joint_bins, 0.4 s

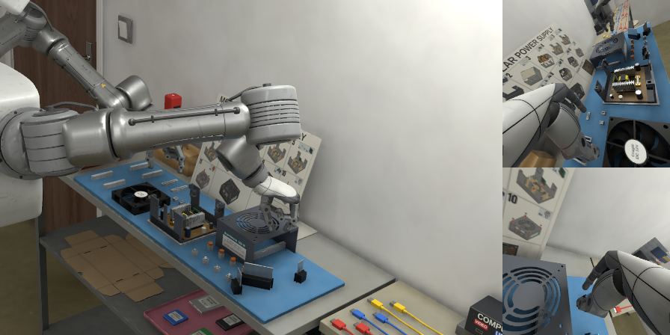R joints 92 60 -104 102 -126 71 -71, 650 -287 126, 5 -7 -100, 81 -58 8, 8, tips 16 32 134, 17 66 135, 7 47 80, -11 43 72. L joints 83 64 -105 113 61 -23 34, 636 167 111, 0 0 -100, -63 78 0, 46, tips 12 -8 134, 16 -93 135, 7 -47 80, -11 -44 71. Torso joints 782. Base. Camera -435 -1270 922, 64 65 -41, 74 -67 9

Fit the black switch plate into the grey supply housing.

128 123 126 115 140 150 156 18 128 128 128 128 128 128 128 128 128 128 128 128 128 128 128 128 128 128 128 112 128 128 128 128 128 128 128 128 128 128 128 128 128 128 128 128
